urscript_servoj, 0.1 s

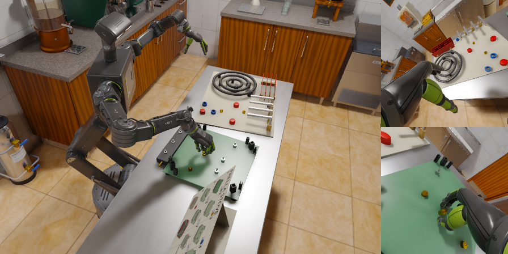R joints 114 65 -124 116 58 -58 70, 493 -306 951, -1 0 -100, 99 -14 0, 26, tips 16 26 124, 24 67 125, 6 67 125, -10 40 66, -21 39 59. L joints 102 64 -63 116 82 -98 49, 436 275 1169, 0 0 -100, -100 0 0, 96, tips 15 12 123, 21 -106 124, 4 -106 125, -13 -107 122, -28 -104 102. Torso joints 412. Base. Camera 425 -1293 1948, 0 76 -65, 100 3 3
servoj([1.9939, 1.1344, -2.1645, 2.0220, 1.0169, -1.0109, 1.2245]) # right
rq_move(187) # right
set_thumb([0.016, 0.026, 0.124]) # right
set_index([0.024, 0.067, 0.125]) # right
set_middle([0.006, 0.067, 0.125]) # right
set_ring([-0.010, 0.040, 0.066]) # right
set_little([-0.021, 0.039, 0.059]) # right
servoj([1.7731, 1.1203, -1.1011, 2.0324, 1.4274, -1.7089, 0.8571]) # left
rq_move(0) # left
set_thumb([0.015, 0.012, 0.123]) # left
set_index([0.021, -0.106, 0.124]) # left
set_middle([0.004, -0.106, 0.125]) # left
set_ring([-0.013, -0.107, 0.122]) # left
set_little([-0.028, -0.104, 0.102]) # left
set_torso([0.412])
set_base([0.000, 0.000, 0.0000])

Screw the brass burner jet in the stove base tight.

servoj([1.9974, 1.2081, -2.1661, 1.9543, 1.2250, -0.7937, 0.7049]) # right
rq_move(188) # right
set_thumb([0.015, 0.026, 0.124]) # right
set_little([-0.021, 0.039, 0.060]) # right
servoj([1.7727, 1.1192, -1.1019, 2.0312, 1.4261, -1.7090, 0.8565]) # left
set_base([0.000, 0.000, -0.0002])
